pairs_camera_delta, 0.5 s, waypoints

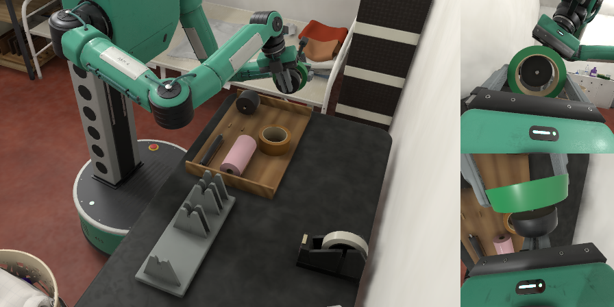R 171 -199 1377, 35 75 56, 91 -12 -40, 7. L 188 -246 1431, -22 35 -91, -97 -19 17, 107. Camera 992, 3 -74 -67

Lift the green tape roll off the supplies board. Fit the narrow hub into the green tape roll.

R: position x=+1 y=-2 z=+4 rotation rx=+0.1 ry=+0.2 rz=-0.2 grip=-7 | L: position x=+0 y=+0 z=+0 rotation rx=+0.1 ry=+0.0 rz=+0.0 grip=-10
